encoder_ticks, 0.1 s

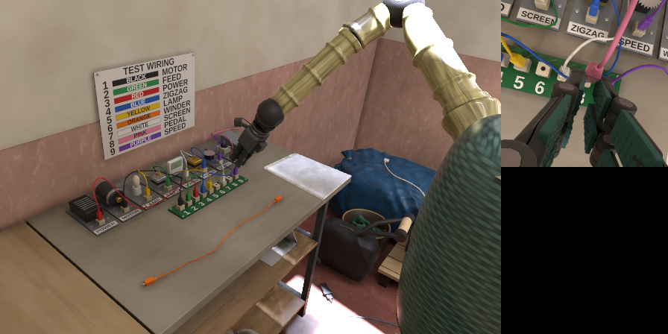R joints 136 37 20 114 -106 -35 90, 780 -320 120, 48 -8 -88, -22 -98 -3, 12. Torso joints 680. Base. Camera 238 750 773, 36 -79 -50, -89 -46 7
3590,2466,2279,3346,837,1644,3073,12,680,0,0,2048

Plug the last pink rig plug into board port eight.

3565,2464,2280,3333,787,1647,3092,0,681,0,0,2048
